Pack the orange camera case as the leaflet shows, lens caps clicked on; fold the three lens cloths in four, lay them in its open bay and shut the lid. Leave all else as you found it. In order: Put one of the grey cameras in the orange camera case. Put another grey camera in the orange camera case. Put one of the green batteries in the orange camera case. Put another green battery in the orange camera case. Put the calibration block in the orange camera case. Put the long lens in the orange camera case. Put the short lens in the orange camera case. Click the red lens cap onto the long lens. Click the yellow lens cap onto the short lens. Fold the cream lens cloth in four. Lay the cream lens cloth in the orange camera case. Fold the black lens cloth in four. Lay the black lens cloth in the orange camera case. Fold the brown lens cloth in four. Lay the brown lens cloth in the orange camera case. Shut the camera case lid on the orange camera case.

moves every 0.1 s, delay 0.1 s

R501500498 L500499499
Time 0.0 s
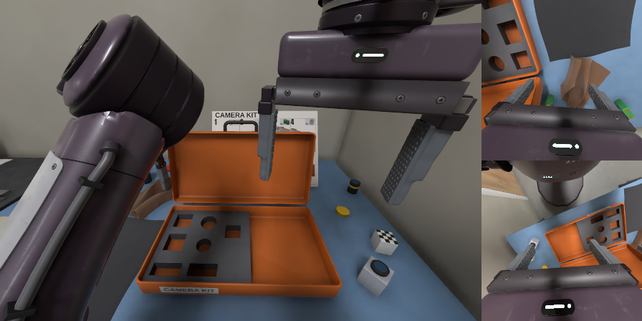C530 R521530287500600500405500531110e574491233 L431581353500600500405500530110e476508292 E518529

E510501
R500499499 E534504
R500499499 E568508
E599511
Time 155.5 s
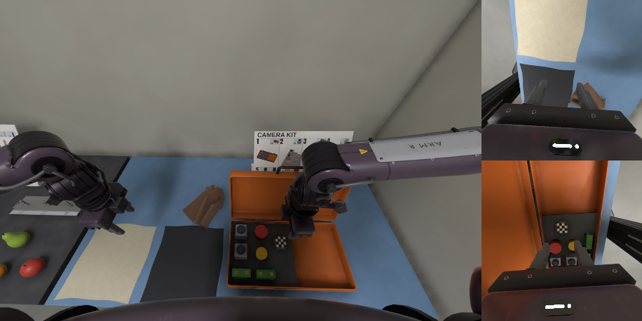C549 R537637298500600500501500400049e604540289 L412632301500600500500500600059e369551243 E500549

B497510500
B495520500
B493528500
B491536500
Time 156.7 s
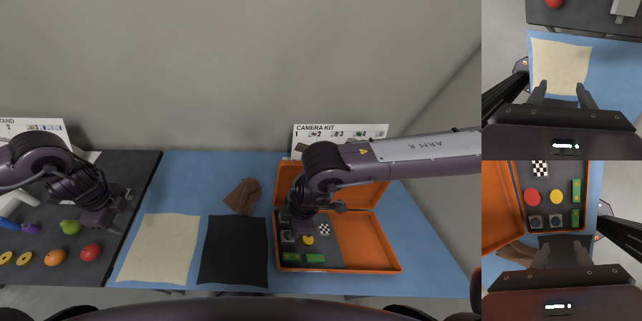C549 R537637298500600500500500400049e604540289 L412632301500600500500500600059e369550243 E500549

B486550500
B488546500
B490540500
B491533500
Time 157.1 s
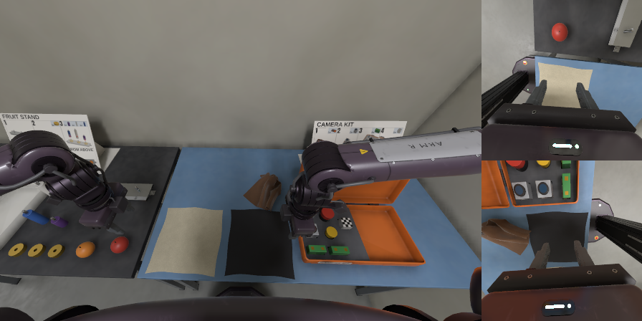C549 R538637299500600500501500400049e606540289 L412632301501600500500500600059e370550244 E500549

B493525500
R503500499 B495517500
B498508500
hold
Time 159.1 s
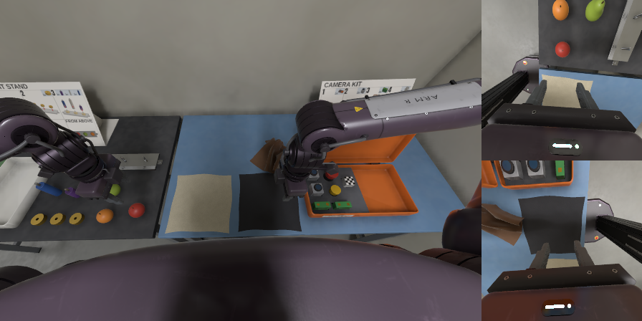C558 R534634302500600500505500400049e602537296 L409629299500600500495500600059e368547239 E497558

hold
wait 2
R502503500 L508501500
R504507501 L516504501
R505509501 L524507502
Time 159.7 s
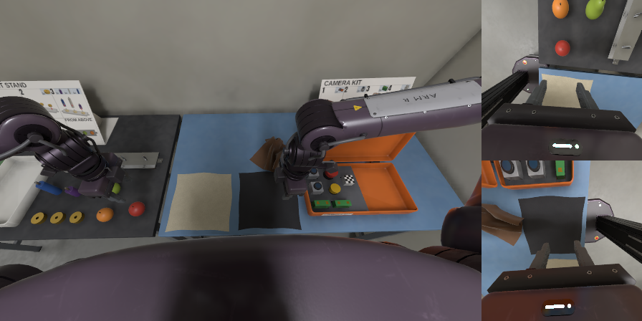C559 R534635303500600500505500400049e602538296 L412630300500600500495500600059e369546243 E497558

R506509502 L531509503500501500497
R507512502500501500500 L538511504
R507515502 L543512505
R507516504 L545512505e521487549
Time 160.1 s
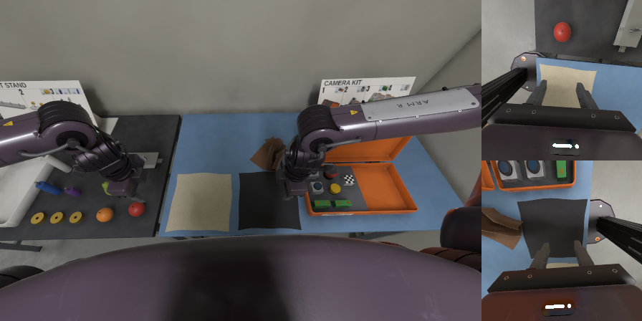C559 R537641304500600500504500400049e603541296 L428635302500600500496500600056e374540259 E497558

R508518504 L546513505500501500497e527490551
R509520504501501500500 L546514505e530496549
R510521504 L546513505e534502546
R510521505500501501500 L545513505e535504541
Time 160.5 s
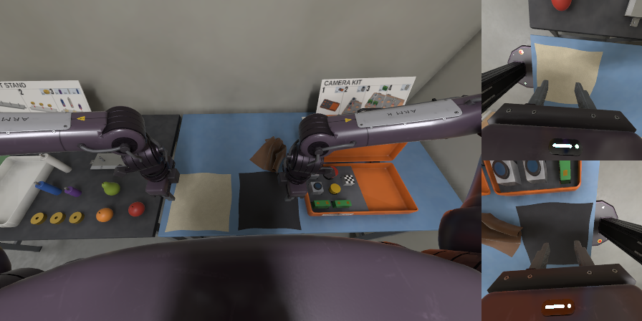C559 R540649306500600500504500400049e603544295 L445641304500600500497500600053e383538276 E497558

R510522504500501501497 L544514504501501500497e538508538
R509522504 L544513505e540511534
R509521505 L545513505e541511530
R508519504500501500500 L545514505500501499500e543513526
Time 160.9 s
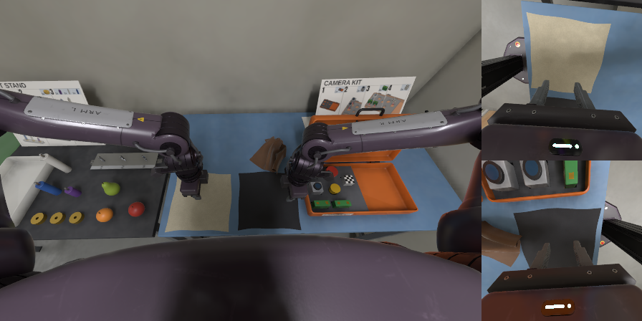C559 R544659308500600500503500400046e605548294 L465647307499600500498500600050e400541293 E497558

R507517504e501516498 L544514505500501499496e541513522
R506517503e503516497 L543515504e543513518
R505516502 L542517504
R503513502 L540520504
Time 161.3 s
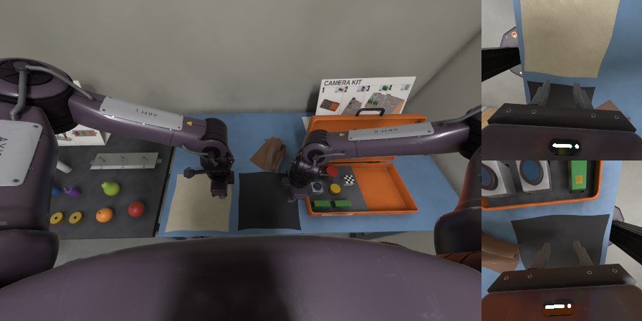C559 R547668311499600500502500400046e605555293 L487655309499600500499500600046e424549305 E497558

R502511501 L537523503
R501511500 L534525501
R500511499 L529525500
R500510499501501500500 L521523500
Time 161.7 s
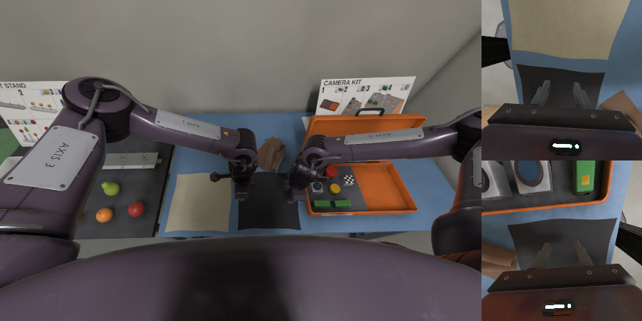C559 R548673311499600500502500400046e604558294 L503666311499600500499500600046e440558307 E497558

R500510499 L513520500
R499509499 L506519500
R498507500 L501519500
R498506500 L499517499e507509498
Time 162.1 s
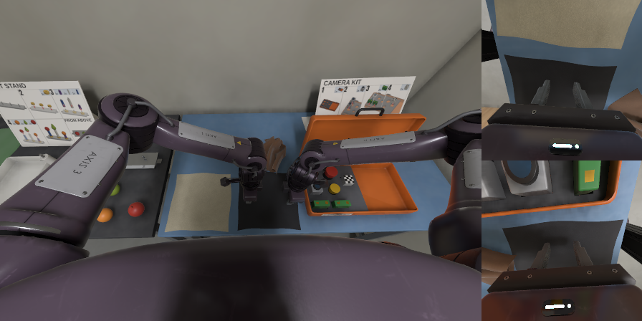C559 R548678311499600500501500400046e603561294 L507676311500600500499500600046e445565306 E497558

R499505499 L499513499500501500500
R500503499 L499506499
hold
hold
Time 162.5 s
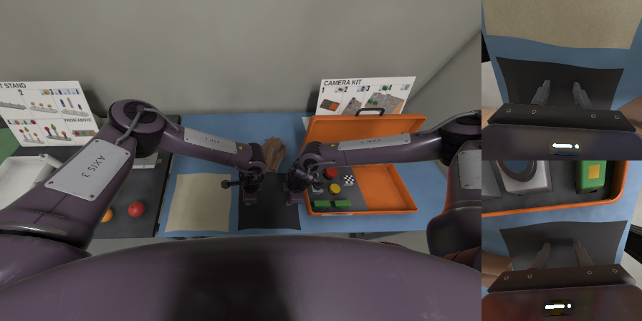C559 R548680311499600500501500400046e603561294 L507679311499600500500500600046e447566305 E497558

L499499499
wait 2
R498499498 L499499499
L498499499
R498499499
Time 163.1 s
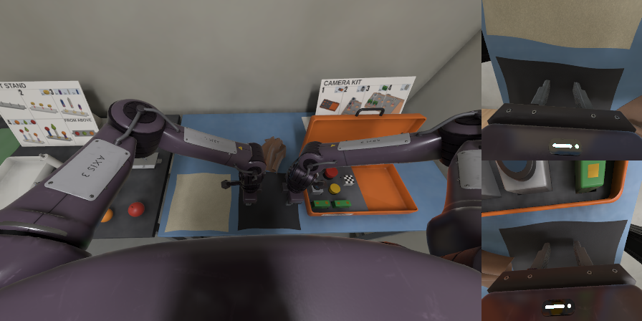C559 R548680311499600500501500400046e603562295 L507679311499600500499500600046e447566305 E497558

hold
R499499499
hold
R499500499 L499501499
R499502499 L499503499
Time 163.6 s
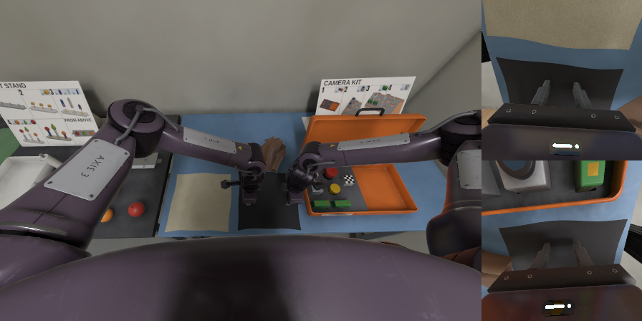C559 R548680311499600500501500400046e603562295 L507679311499600500499500600046e447566305 E497558

R499504499 L499504499
R499505499 L499504499
R499504499 L499504499
R500504499 L499503499
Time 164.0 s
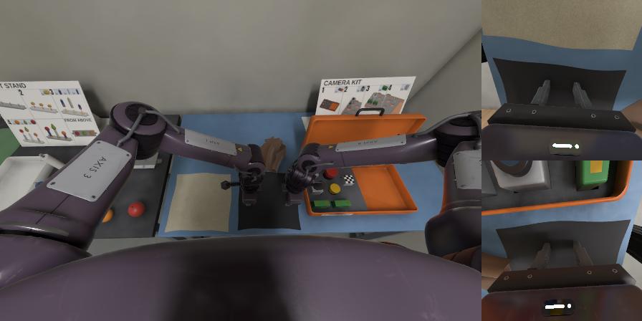C559 R547682311499600500501500400046e602563295 L506681311499600500499500600046e447568305 E497558

R500503499 L499502498
hold
L500500499
hold
hold
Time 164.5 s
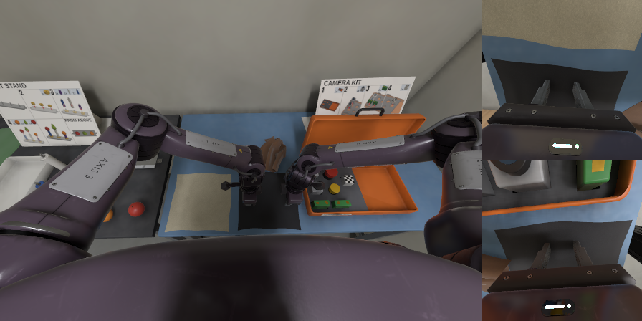C559 R548682312499600500501500400046e602563295 L507682311500600500499500600046e448568305 E497558

R499501499500500500490 L499500499500500500491
R499501499500500500490 L499501499
R499501498500500500490
hold
L499501499500500500503
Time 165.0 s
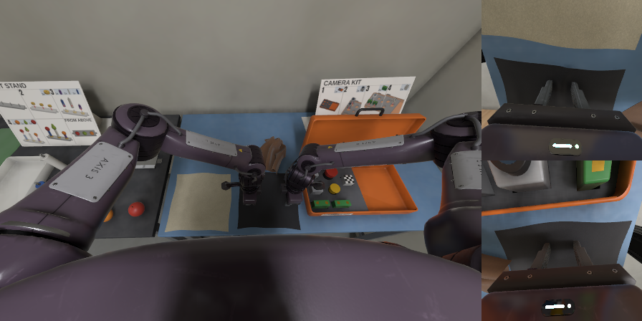C559 R548682312499600500501500400036e602563296 L507682311500600500500500600037e448568305 E497558

R500501499500500500504
hold
hold
R500501499500500499491 L499501499500500500492
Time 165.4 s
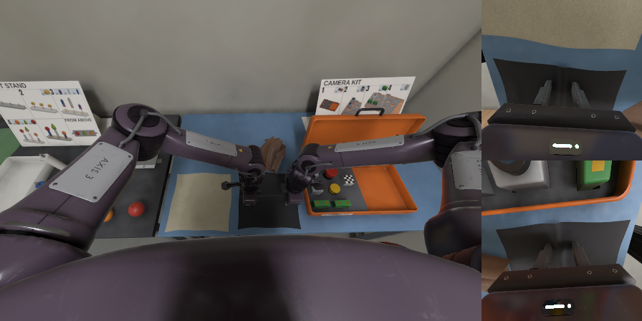C559 R548682312499600500501500400040e602563295 L507682311500600500500500600040e448568305 E497558

hold
R500501499500500500490 L499501499500499500492
hold
L498501499500500500500
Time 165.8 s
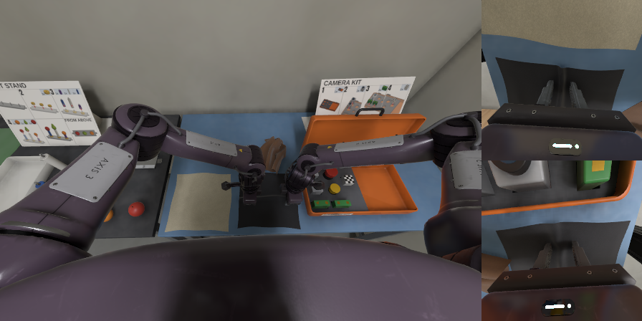C559 R548682312500600500501500400034e602563296 L507682311500600500499500600032e448569305 E497558

hold
R499501498500500500504
hold
L498501499500500500503
hold
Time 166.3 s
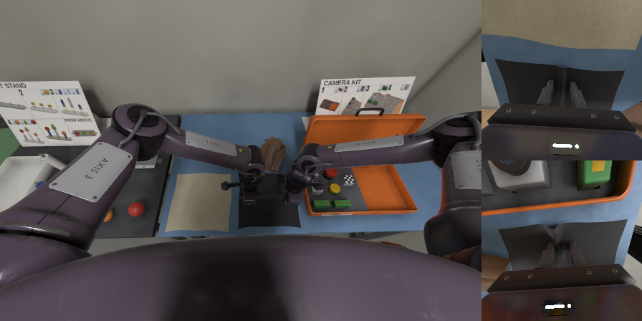C559 R548682312499600500501500400030e602563295 L507682311500600500499500600035e447568305 E497558

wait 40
R500501499500500500491 L499501499500500500490
L499501499500500500490
L499501499500500500490
hold
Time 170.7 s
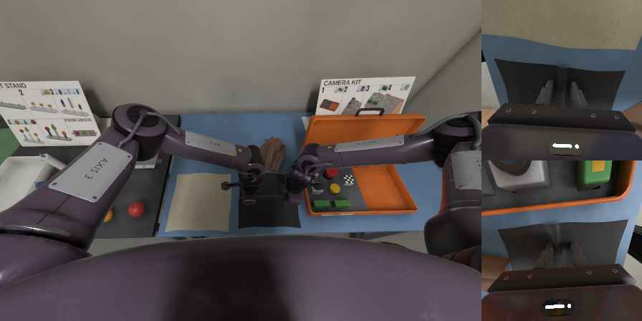C559 R548682312499600500501500400033e602563295 L507682311500600500499500600033e447569305 E497558

hold
R499501498500500500503 L498501499500500500504
R499501498500500500496 L498501499500500500497
hold
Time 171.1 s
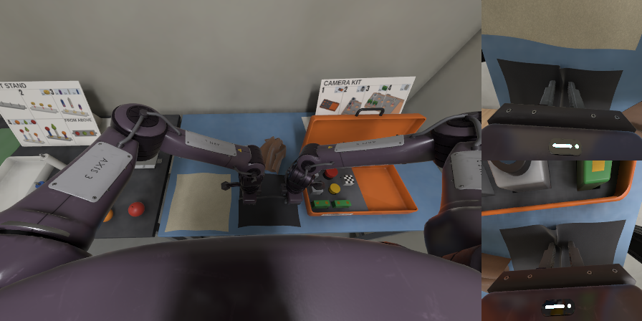C559 R548682312499600500501500400025e602563295 L507682311500600500499500600029e447568305 E497558

hold
hold
L499501499
hold
R500501499500500499493 L499501499500500500492
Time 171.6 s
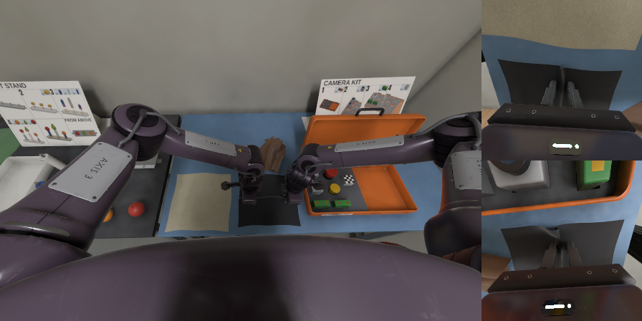C559 R548682312499600500501500400022e602563295 L507682311500600500499500600023e447568305 E497558

hold
R500501499500500500500
hold
hold
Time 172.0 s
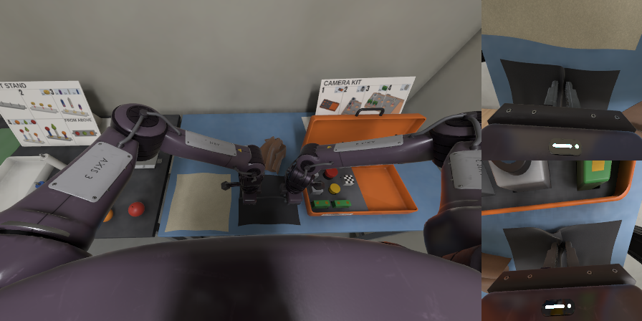C559 R548682312500600500501500400015e602563296 L507682311500600500499500600015e447569305 E497558

R499501498500500500495 L499501499500500500495
hold
R500501499500500500496 L499501499500500500496
hold
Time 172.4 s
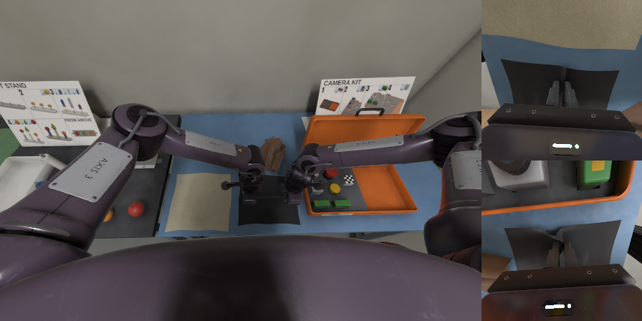C559 R548682312500600500501500400010e602563295 L507682311500600500499500600010e447569305 E497558

R500501498500500500504 L499501499500500500504
R500501498500500500495 L499501499500500500495
hold
hold
hold
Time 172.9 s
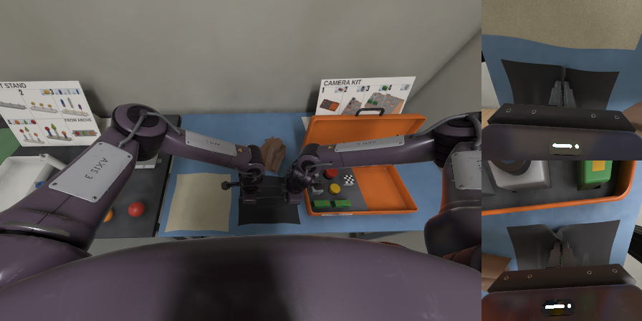C559 R548682312499600500501500400004e602563295 L507682311500600500499500600004e448569305 E497558

hold
hold
hold
hold
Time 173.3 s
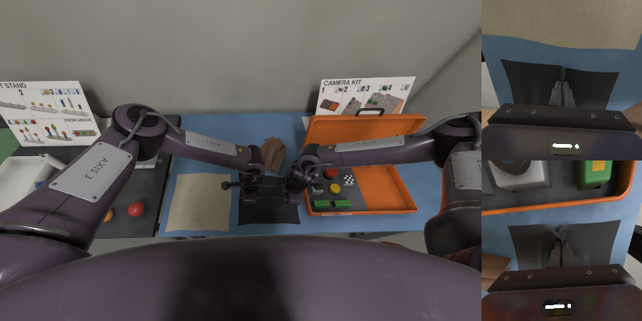C559 R548682312499600500501500400002e602563295 L507682311500600500499500600002e448568305 E497558

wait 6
R500495498 L498494498
R500487498 L498486498
R499479499 L499479499
R499475499 L499476499
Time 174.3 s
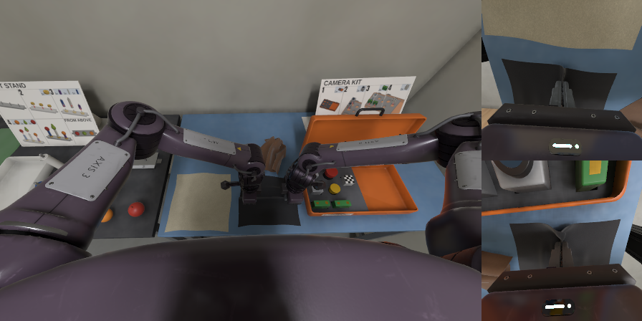C559 R547679311499600500501500400002e604561294 L507678311500600500499500600002e445565305 E497558

R500474498 L498474499e497484503
R500473499500500499500 L499474499e498482503
R499474500 L499474500
R499475500 L498475500
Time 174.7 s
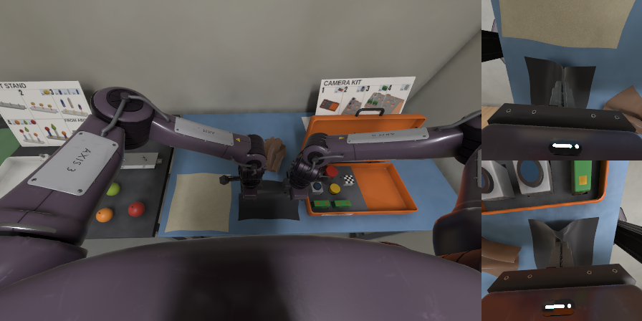C559 R548667311500600500501500400002e607555292 L507667311500600500499500600002e443558307 E497558

R499477502 L498477502
R498480505 L498480505
R497484509 L497483509
R496487511 L496488511
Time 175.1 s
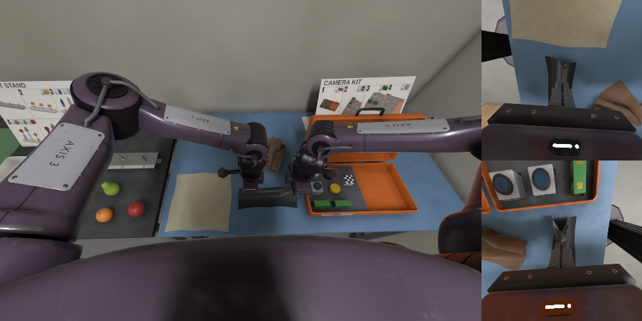C559 R547657314500600500501500400002e607552292 L506657313500600500499500600002e441553307 E497558

R496490514 L496491514
R496493516 L495493517
R496494517 L495494517
R496494518e490496509 L495494517
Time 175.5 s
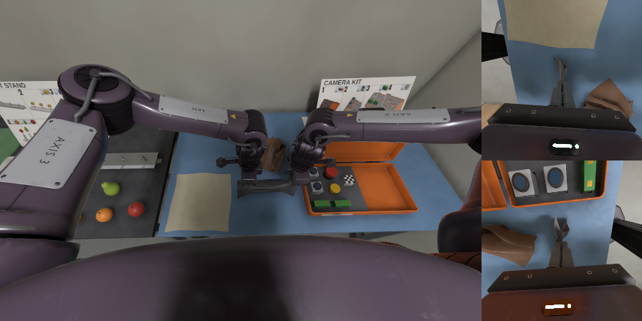C559 R546654320500600500501500400002e605550294 L505653320500600499499501600002e440550307 E497558

R496495515e489495509 L495495515
R496496511 L496496511
hold
R499498500 L499498500
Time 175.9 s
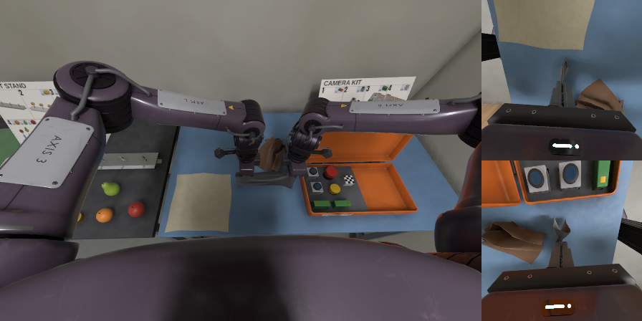C559 R544652326500600500501500400002e602549296 L503652326500600500499500600002e440549307 E497558

hold
hold
hold
hold
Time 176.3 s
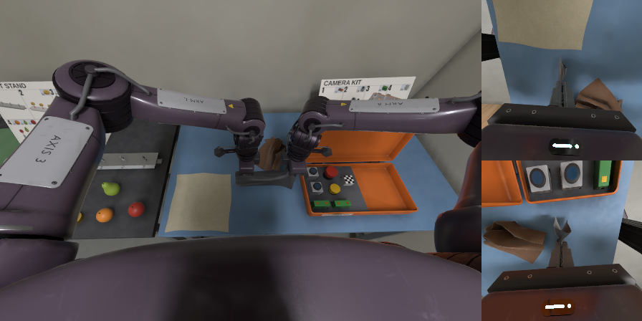C559 R544652327500600500501500400002e602549296 L503652326500600500499500600002e440549307 E497558

hold
hold
hold
hold
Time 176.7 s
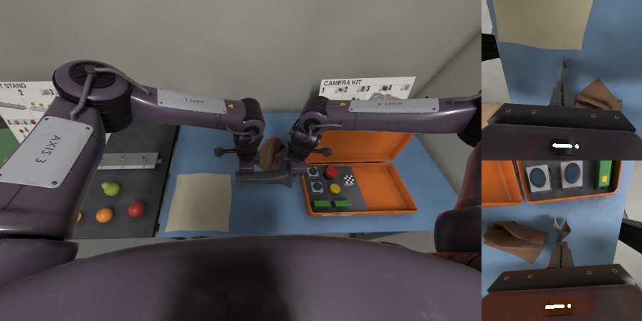C559 R544652327500600500501500400002e602549296 L503652326500600500499500600002e440549307 E497558

hold
hold
hold
hold
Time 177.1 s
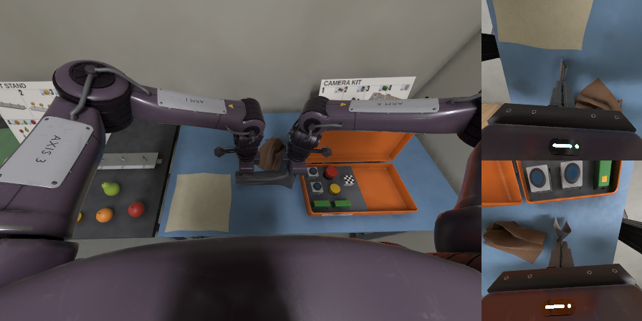C559 R544652327500600500501500400002e602549296 L503652326500600500499500600002e440549307 E497558

hold
hold
hold
hold
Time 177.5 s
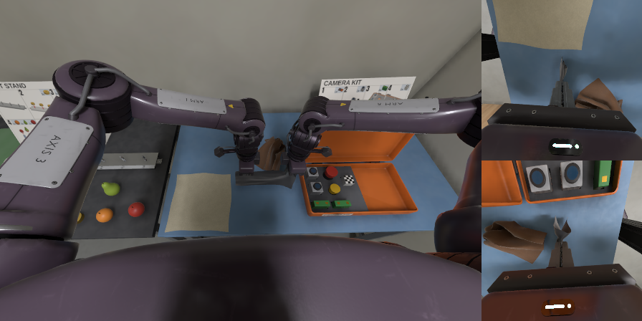C559 R544652327500600500501500400002e602549296 L503652326500600500499500600002e440549307 E497558

R496502503 L496502503
R493505507 L493505507
R493507507501500500500 L492507507502500500500
R494507504503500500500 L493507503503500500500
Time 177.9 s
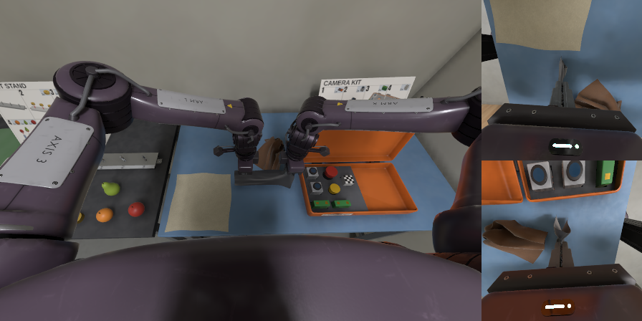C559 R542654329500600500501500400002e600550298 L502654329500600500499500600002e439550307 E497558

R497507498505500500500 L496508497505500500500
R499508492506500500500 L499508493506500500500
R501508490507500500500 L500508491507500501500
R500508492507500500500 L500508491507500500500
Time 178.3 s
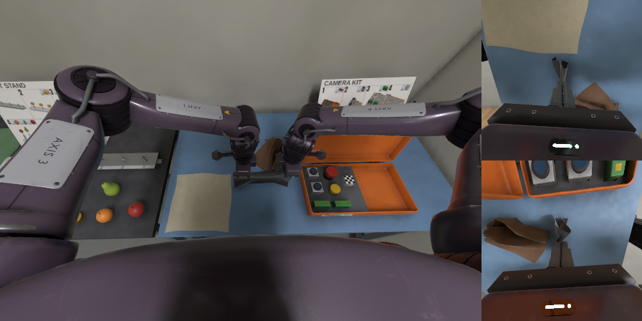C559 R542657328500600506501506400002e601552297 L501657328500600506499494600002e438552307 E497558

R499508491507500500500 L499509491507500500500e502503500
R499509490507500500500 L498509491507500500500e503503500
R500509489508500500500 L499509489507500500500e505503500
R500509488508500500500 L500509488508500500500e505506500
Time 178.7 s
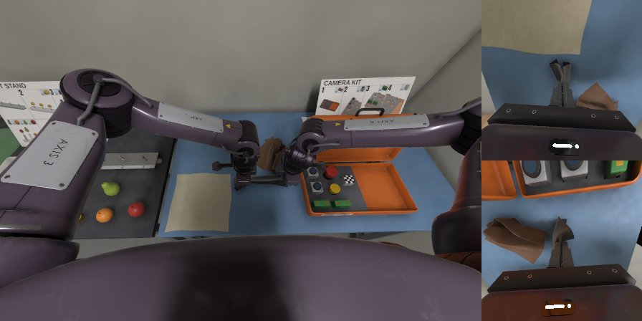C559 R542661325499599517501517401002e603554295 L501661324499599517499483599002e439553307 E497558

R500510488508500500500 L500509488508500500500
R500510488508500500500 L500510488508500500500
R499509488508500500500 L499510488508500500500
R499510488508500500500 L499510488508500500500
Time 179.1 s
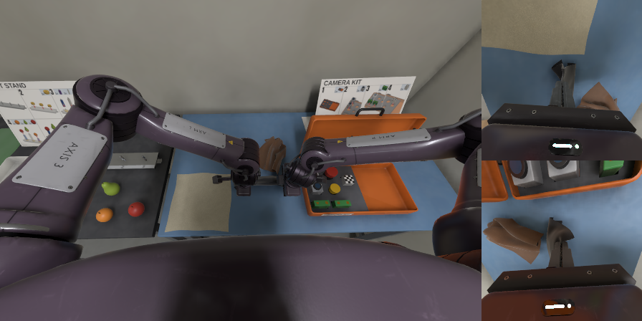C559 R542666320499596528501528404002e606558293 L501666320499596529499471596002e441556307 E497558

R499510488508500500500e508515490 L500510488508500500500
R500509487508500500500e511518485 L500509487508500500500
R500508486508500500500e510517484 L500508486508500500500
R499508485508500500500e509514486 L500508485508500500500
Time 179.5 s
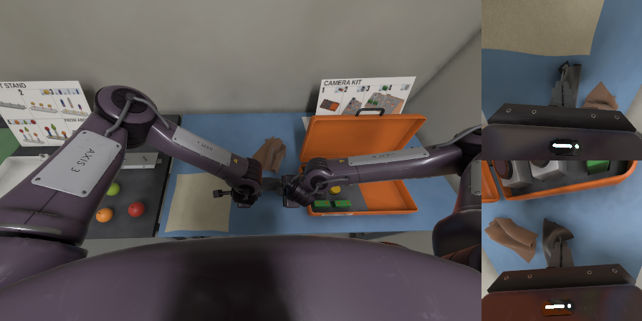C559 R542671314500591541501541409002e610566286 L502671314499591541499459591002e447562306 E497558

R499508484509499501500e506509489 L499509483508500500500e510520495
R499508483509499501500e501506496 L499508483508500500500e506527493
R499507483508500500500e492507506 L500508483508500500500e509526492
R499507484508500500500e484511513 L500508483508500500500e513523491
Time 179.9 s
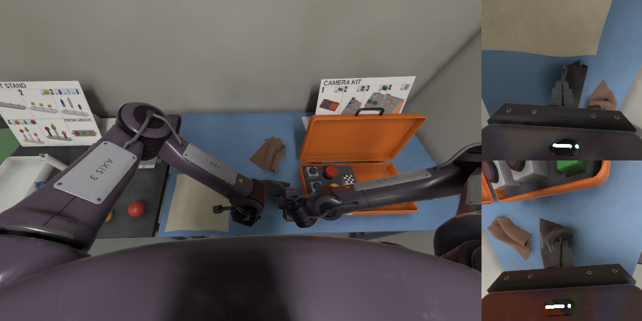C559 R542674308499586551501551414002e611569284 L501674308499586551499449586002e450569305 E497558

R500507485508500500500e487522505 L499507484508500500500e510525490
R500506486507500500500e491532494 L500506485507500500500e504527488
R501504487506500500500e493528491 L500504486505500500500e502523489
R500501488e494519494 L500502487e502514493
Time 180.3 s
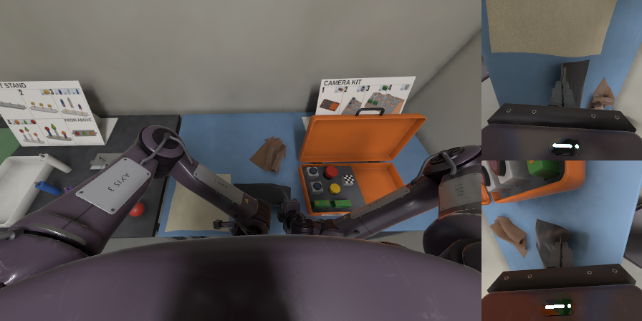C559 R543678301499581559501559419002e606578285 L502678301499580560499440580002e454581300 E497558

R500500492 L500501491
hold
hold
hold
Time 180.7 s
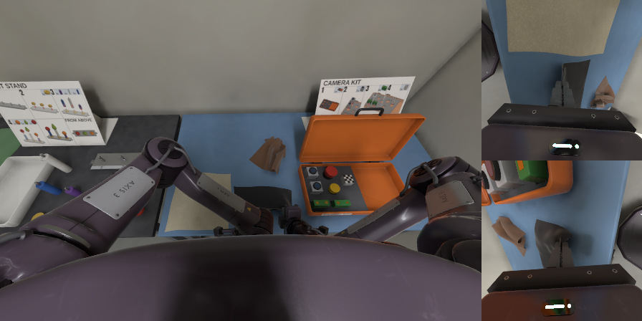C559 R543679299499579561501561421002e604583284 L502679298499579562499438579002e454585298 E497558

hold
hold
R499499498500501500514 L499499498500500500514
hold
hold
